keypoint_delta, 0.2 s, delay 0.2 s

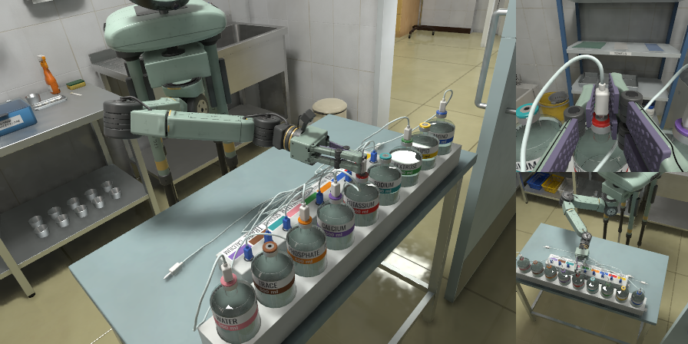R 166 443 717, 79 8 -61, -61 0 -79, 14. Base. Camera 666, -6 53 84, 99 12 0

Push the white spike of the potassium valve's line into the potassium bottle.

R500513500492503489509503510 B500500500
